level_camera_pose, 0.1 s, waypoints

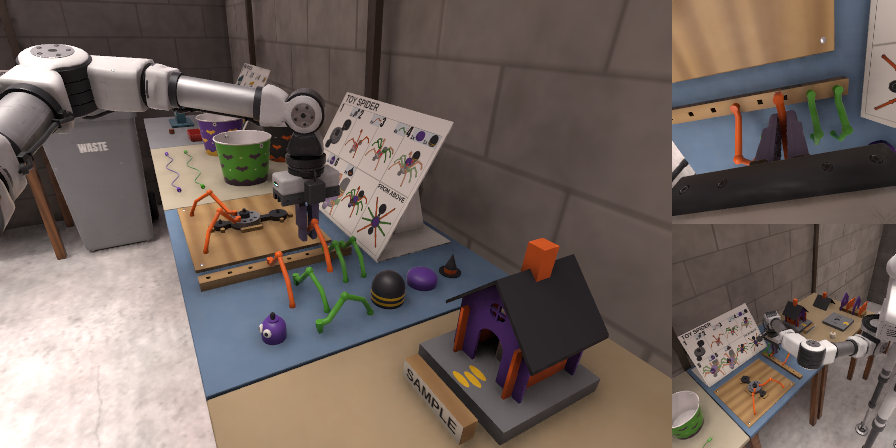R -50 341 643, 0 100 0, 88 0 48, 9. Base. Camera 414, 0 45 89, 100 -1 0
R488585411500600500588500548009 B500500500

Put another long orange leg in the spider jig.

R471579435500600500545500589000
